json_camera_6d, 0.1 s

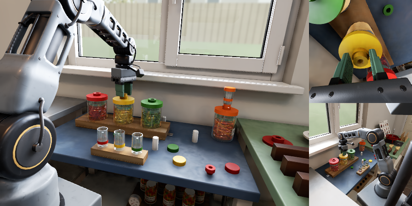R -130 -43 793, -6 96 26, -56 19 -81, 36. Base. Camera 338, 5 -96 -27
{"arm": {"position": [-0.130, -0.043, 0.793], "rotation": [0.825, 0.193, -0.532, -0.563, 0.185, -0.805], "gripper": 0.036}, "base": [0.000, 0.000, 0.000]}

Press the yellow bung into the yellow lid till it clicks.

{"arm": {"position": [-0.130, -0.043, 0.793], "rotation": [0.824, 0.192, -0.533, -0.563, 0.184, -0.805], "gripper": 0.036}, "base": [0.000, 0.000, 0.000]}
